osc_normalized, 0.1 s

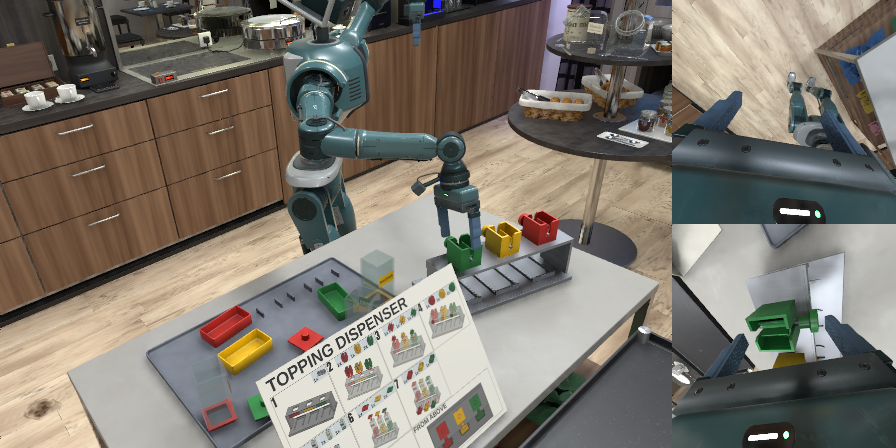R 444 -599 172, 14 -22 -97, -54 80 -26, 108. L 300 291 430, 0 0 -100, 0 -100 0, 110. Base. Camera 387 -1670 831, -18 85 -50, 98 17 -6

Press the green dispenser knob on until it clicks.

[0.002, -0.003, -0.011, 0.000, 0.000, 0.000, -0.96, 0.000, 0.000, 0.000, 0.000, 0.000, 0.000, -1.00, 0.000, 0.000, 0.000]
